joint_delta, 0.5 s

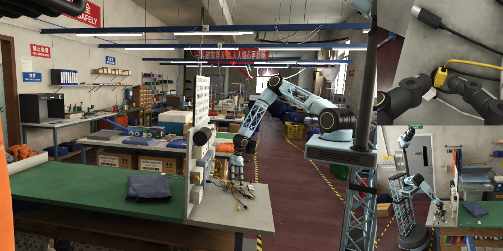R joints 38 65 33 111 -86 23 -68, 671 -97 43, 15 5 -99, -60 80 -5, 20, tips 0 -23 176, 30 124 157, 0 20 178, -30 122 159. Torso joints 707. Base. Camera 7 1655 702, 50 -85 -15, -86 -51 3

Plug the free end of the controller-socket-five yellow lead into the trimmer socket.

R489507494494491505513500t500499500i500500500m500500500r500503497 B500500500
